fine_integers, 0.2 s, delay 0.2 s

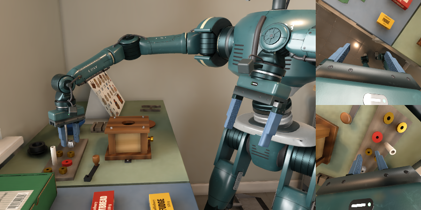R 525 -469 78, -1 1 -100, 100 8 -1, 38. L 351 93 232, 30 -11 -95, -34 -94 0, 102. Base. Camera 846 333 444, -66 -70 -28, -73 68 0
52522,-46931,7772,-21288,-22983,16,3836,35100,9256,23238,30026,-5328,4856,10161,0,0,0

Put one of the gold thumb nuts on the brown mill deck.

52505,-47717,6066,-21232,-23191,-11,3836,35076,9289,23128,30029,-5329,4847,10161,-3,-5,0
